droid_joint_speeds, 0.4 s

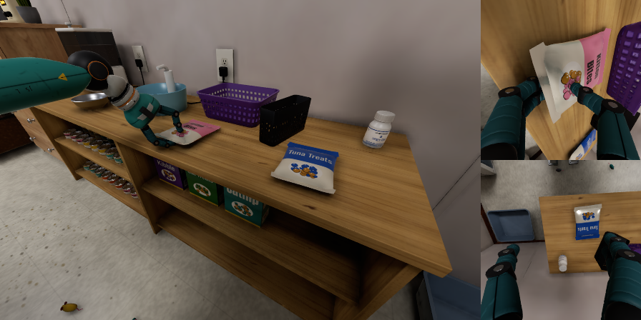R joints 152 47 -112 87 -53 75 149, 529 -48 331, 0 0 -100, 0 100 0, 126, tips 0 -75 146, 12 74 147, -12 74 147. L joints 15 52 15 100 -121 57 -12, 498 473 26, 57 -13 -81, 79 -19 59, 28, tips 0 24 146, 12 -22 147, -12 -21 147. Torso joints 356. Camera 168 45 275, 71 42 -56, 51 -86 0

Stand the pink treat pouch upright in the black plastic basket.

[0.00, 0.00, 0.00, 0.00, 0.00, 0.00, 0.00, 0.00, 0.000, 0.000, 0.000, 0.000, 0.000, 0.000, 0.000, 0.000, 0.000, 0.00, 0.00, 0.00, 0.00, 0.00, 0.00, 0.00, 0.89, 0.000, -0.015, 0.000, 0.000, 0.016, -0.002, 0.000, 0.015, -0.002, 0.000]
